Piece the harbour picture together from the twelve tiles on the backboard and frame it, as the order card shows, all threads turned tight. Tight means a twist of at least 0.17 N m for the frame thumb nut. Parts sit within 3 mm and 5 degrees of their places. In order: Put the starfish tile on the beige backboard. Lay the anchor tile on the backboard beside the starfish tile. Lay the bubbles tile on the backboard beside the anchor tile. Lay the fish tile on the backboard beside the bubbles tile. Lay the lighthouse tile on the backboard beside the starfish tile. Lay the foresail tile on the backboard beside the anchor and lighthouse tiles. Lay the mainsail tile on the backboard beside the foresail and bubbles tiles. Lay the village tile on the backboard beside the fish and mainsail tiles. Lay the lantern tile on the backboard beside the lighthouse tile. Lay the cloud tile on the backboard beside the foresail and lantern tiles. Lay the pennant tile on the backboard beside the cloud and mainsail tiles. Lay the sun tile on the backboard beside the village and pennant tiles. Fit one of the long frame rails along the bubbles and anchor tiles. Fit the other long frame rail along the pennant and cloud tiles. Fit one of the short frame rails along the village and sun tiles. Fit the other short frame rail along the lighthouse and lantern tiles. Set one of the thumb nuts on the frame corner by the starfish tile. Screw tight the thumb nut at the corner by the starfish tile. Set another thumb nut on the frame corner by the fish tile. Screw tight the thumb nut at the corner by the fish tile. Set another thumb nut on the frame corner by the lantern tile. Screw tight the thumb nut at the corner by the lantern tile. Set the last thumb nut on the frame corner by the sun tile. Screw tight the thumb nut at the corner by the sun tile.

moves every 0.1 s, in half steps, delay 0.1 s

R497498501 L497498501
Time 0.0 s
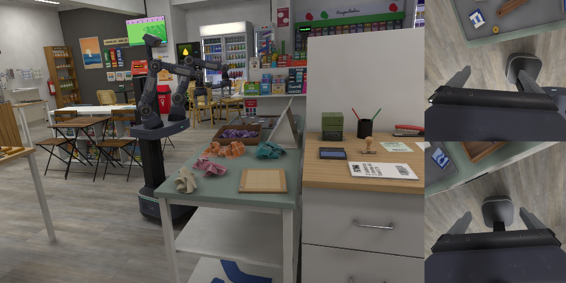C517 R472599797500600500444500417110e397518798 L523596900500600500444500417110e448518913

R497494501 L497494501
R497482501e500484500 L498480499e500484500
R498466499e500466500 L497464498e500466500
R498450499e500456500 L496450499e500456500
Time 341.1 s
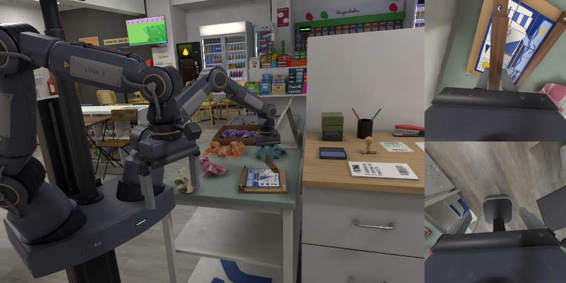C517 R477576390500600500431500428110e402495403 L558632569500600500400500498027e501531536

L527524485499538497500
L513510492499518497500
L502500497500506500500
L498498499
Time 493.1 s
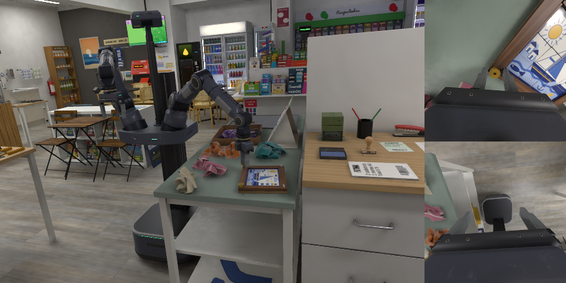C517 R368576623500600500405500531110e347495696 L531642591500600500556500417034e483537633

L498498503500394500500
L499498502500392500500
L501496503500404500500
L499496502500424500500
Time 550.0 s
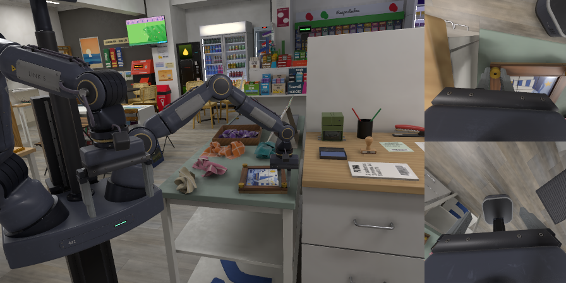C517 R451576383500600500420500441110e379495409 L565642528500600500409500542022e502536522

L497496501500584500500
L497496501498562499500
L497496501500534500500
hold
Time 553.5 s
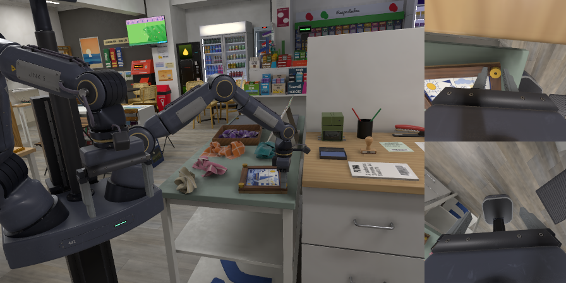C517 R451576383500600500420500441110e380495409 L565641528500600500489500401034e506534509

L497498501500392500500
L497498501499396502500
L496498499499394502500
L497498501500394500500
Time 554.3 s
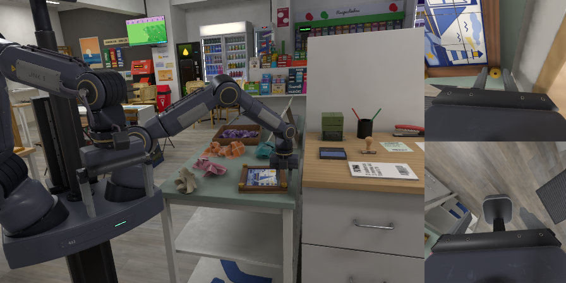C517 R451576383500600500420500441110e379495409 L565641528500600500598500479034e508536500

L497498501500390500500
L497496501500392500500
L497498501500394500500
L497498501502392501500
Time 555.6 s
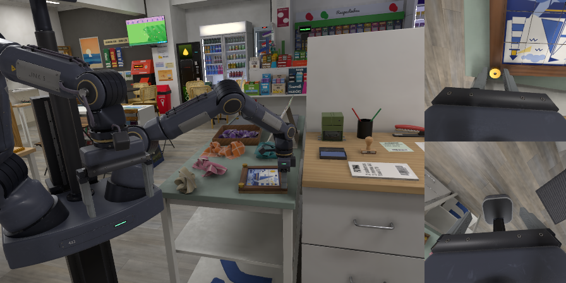C517 R451576383500600500420500441110e379495409 L565641528500600500522500598034e511540490

hold
hold
hold
hold
L497498501500512500500
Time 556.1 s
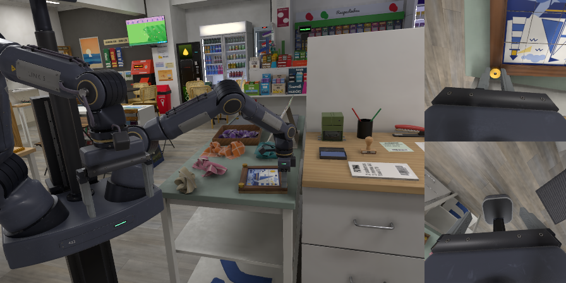C517 R451576383500600500420500441110e379495409 L565641528500600500522500598022e511540490

L497498501500534500500
L497498501500560500500
L497498501500586500500
L497498501500602500500
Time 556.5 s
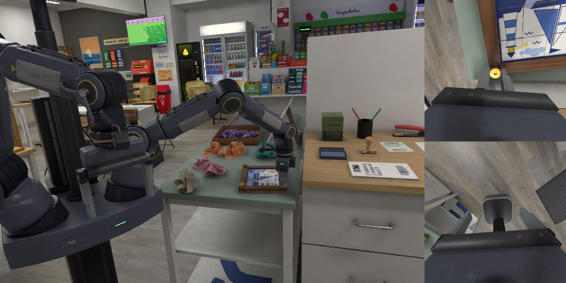C517 R451576383500600500420500441110e379495409 L565641528500600500543500590022e511539491

L497498501500606500500
L497498501498608499500
L497498501498608499500
L497498501500608500500
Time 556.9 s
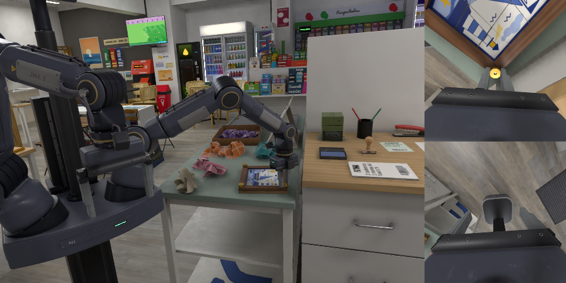C517 R451576383500600500420500441110e379495409 L565641528500600500597500526022e509536497

L497498501500608500500
L497498501500608500500
L497498501500606500500
L497498501500606500500
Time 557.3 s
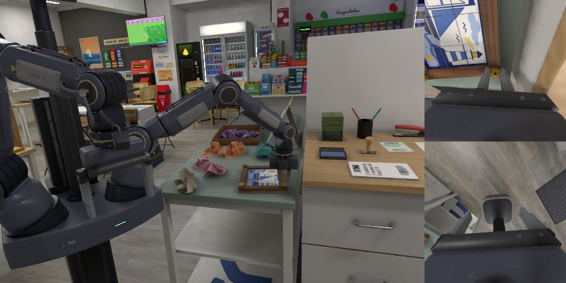C517 R451576383500600500420500441110e380495409 L565641528500600500591500458022e508535501

L497496501500606500500
L497496501500606500500
L497496501500610500500
L497496501500610500500
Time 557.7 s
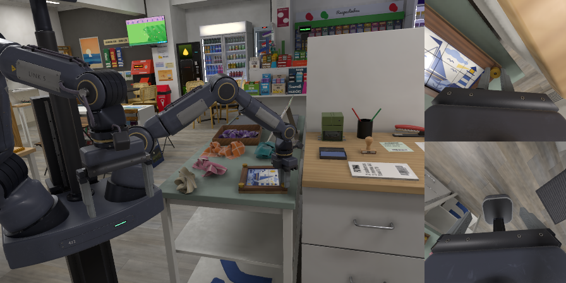C517 R451576383500600500420500441110e380495409 L565641528500600500536500407022e507534506

L497496501500608500500
L497496501500606500500
L497496501500608500500
L497496501500608500500
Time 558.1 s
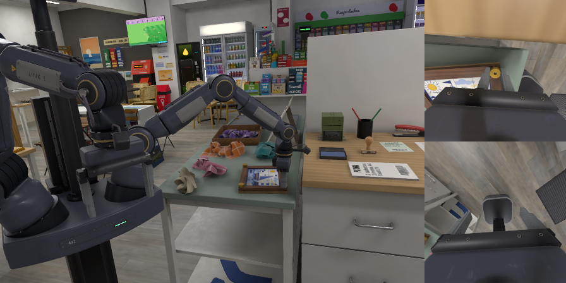C517 R451576383500600500420500441110e379495409 L565641528500600500459500409022e505534512

L497496501499608502500
L497496501499606502500
L497496501498606499500
L497496501498608499500
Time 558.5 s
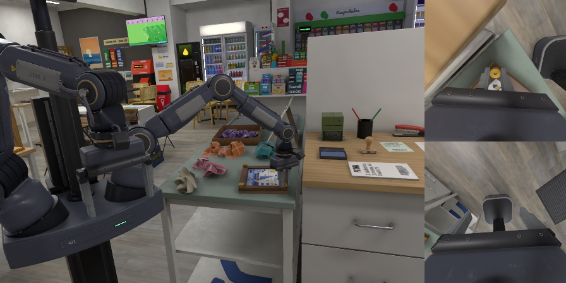C517 R451576383500600500420500441110e379495409 L565641528500600500403500474022e503535518

L497496501500608500500
L497496501500608500500
L497496501500608500500
L497496501500596500500
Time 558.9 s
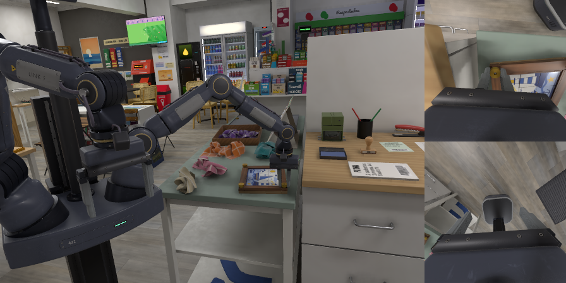C517 R451576383500600500420500441110e379495409 L565642528500600500409500542022e502535521

L497496501500574500500
L497496501500548500500
L497496501500522500500
hold
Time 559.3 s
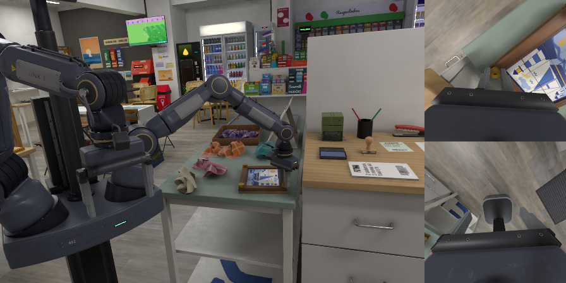C517 R451576383500600500420500441110e379495409 L565642528500600500444500583022e501536525

hold
L497496501500498500512
hold
hold
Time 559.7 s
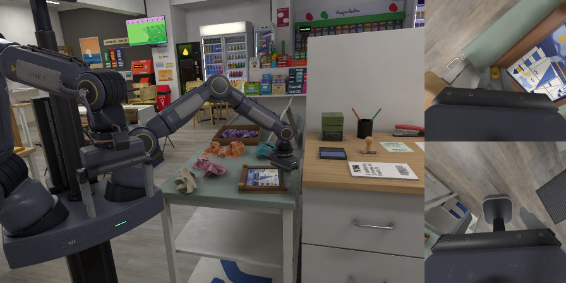C517 R451576383500600500420500441110e379495409 L565642528500600500446500584022e501536525

hold
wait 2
L497498501500498500500
L497498501500480500500
L497498501498454499500
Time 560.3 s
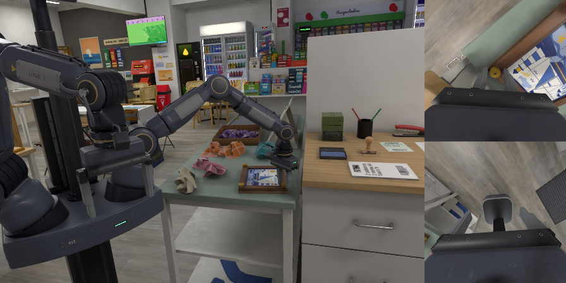C517 R451576383500600500420500441110e380495409 L565641528500600500444500583034e501536524

L497498501498426499500
L497498501500404500500
L498498499500396500500
L498496499500394500500
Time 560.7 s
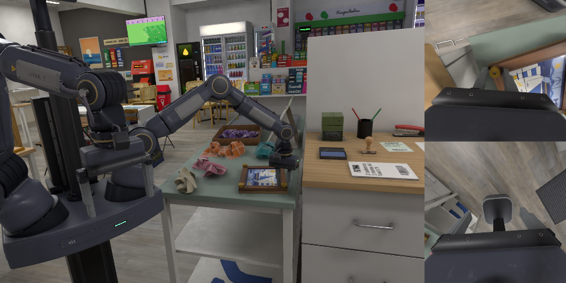C517 R451576384500600500420500441110e380495409 L565641528500600500412500548034e502535522

L497496501500392500500
L497498501500394500500
L497498501500392500500
L496498499499392502500
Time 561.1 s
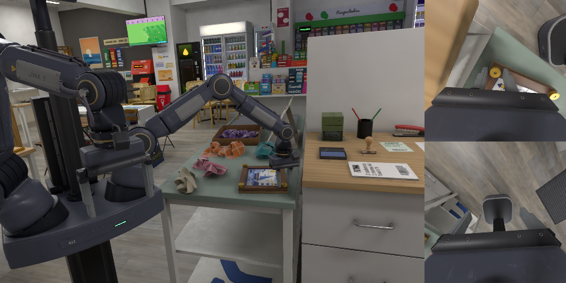C517 R451576383500600500420500441110e380495409 L565641528500600500404500473034e503534517

L497498501499392502500
L497498501502394501500
L498498499502392501500
L498498499500394500500
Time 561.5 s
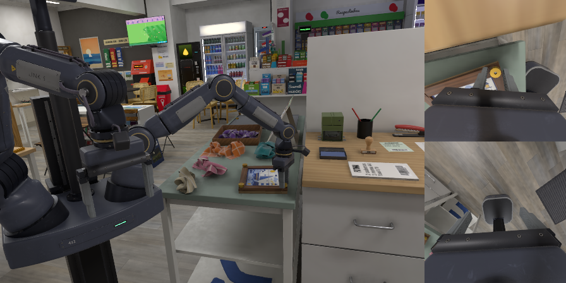C517 R451576384500600500420500441110e380495409 L565641528500600500452500412034e505534512

L497498501500394500500
L497498501500394500500
L497498501500394500500
L497498501500392500500
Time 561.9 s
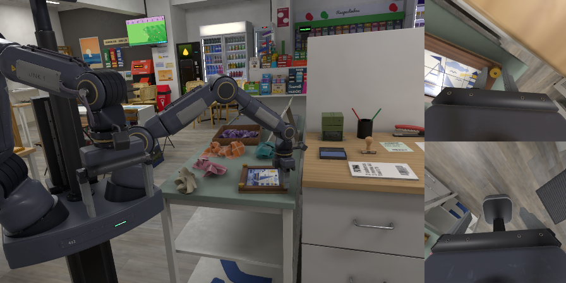C517 R451576383500600500420500441110e379495409 L565641528500600500527500404034e507534507

L497498501500392500500
L497498501500392500500
L497496501500394500500
L497496501500394500500
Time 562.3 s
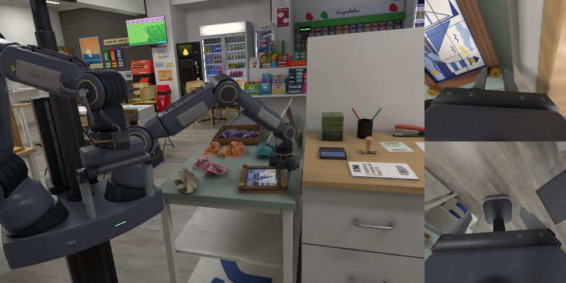C517 R451576383500600500420500441110e379495409 L565641528500600500592500461034e508536500

L498498499500392500500
L497500501502392501500
L497498501502394501500
L498496499500392500500
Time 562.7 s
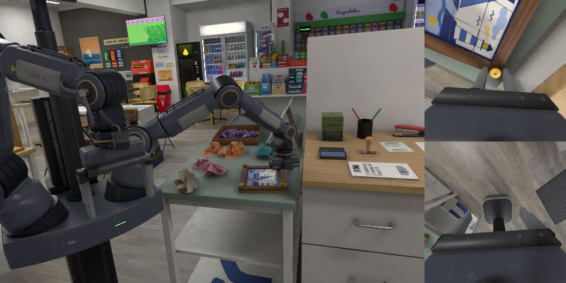C517 R451576383500600500420500441110e379495409 L565641528499600500596501527034e509537496

L497498501500392500500
L497498501500398500500
L499498502501416498500
L498498499500438500500
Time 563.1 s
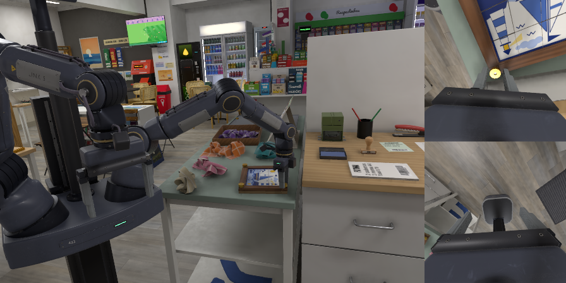C517 R451576383500600500420500441110e379495409 L565641528499600500549501587034e511539492

L497498501500466500500
hold
hold
hold
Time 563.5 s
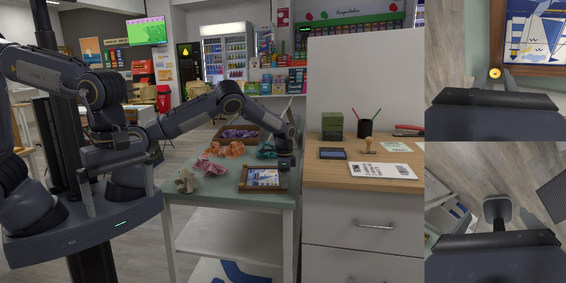C517 R451576383500600500420500441110e379495409 L565641528500600500522500598034e511540490

L497498501500500500482
hold
hold
hold
hold
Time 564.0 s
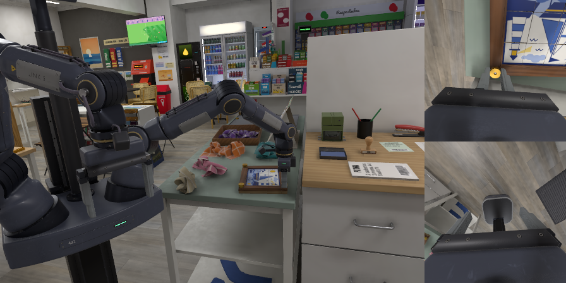C517 R451576383500600500420500441110e379495409 L565641528500600500522500598023e511540490

hold
L497496501500512500500
L497496501500532500500
L497496501500560500500
L497496501500586500500
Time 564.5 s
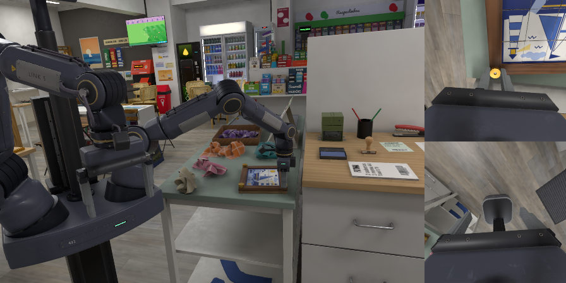C517 R451576383500600500420500441110e379495409 L565641528500600500537500593022e511539491

L497496501500602500500
L497496501498608499500
L497496501498606499500
L497496501498608499500
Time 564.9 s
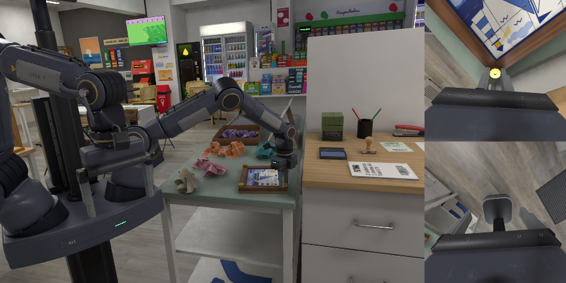C517 R451576383500600500420500441110e379495409 L565641528499600500590501544022e509537496

L497496501498608499500
L497496501498606499500
L497496501498608499500
L497496501500608500500
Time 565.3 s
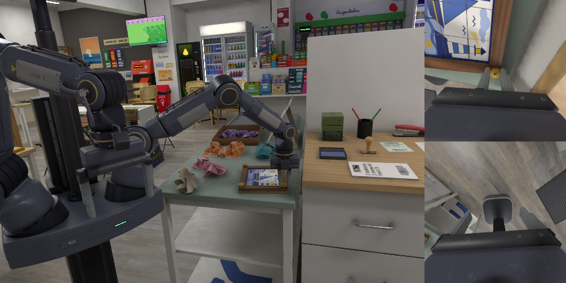C517 R451576383500600500420500441110e379495409 L565641528500600500597500477022e508536500

L497496501500608500500
L497496501498608499500
L496496499498608499500
L496496499498606499500
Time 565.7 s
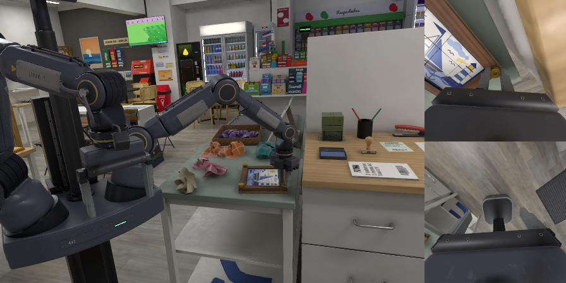C517 R451576383500600500420500441110e379495409 L565642528499600500544500410022e507534506

L497496501498608499500
L497496501498608499500
L497496501498606499500
L497496501498608499500
